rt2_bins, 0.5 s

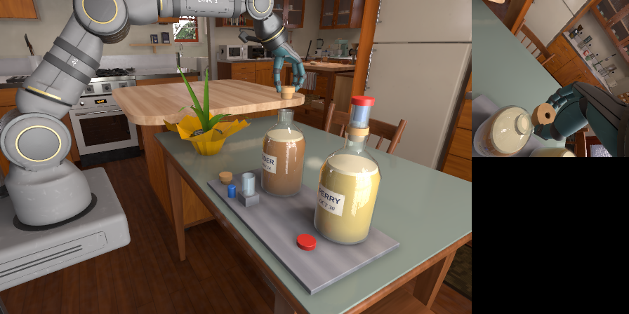R 626 -66 314, -1 -2 -100, 99 -12 -1, 35, tips 12 14 105, 18 62 105, 3 62 105. Base. Camera 117 -607 423, 50 78 -39, 84 -54 -1

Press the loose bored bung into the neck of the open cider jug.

0 128 128 113 129 124 128 192 128 128 128 128 128 128 128 128 128 128 128 128
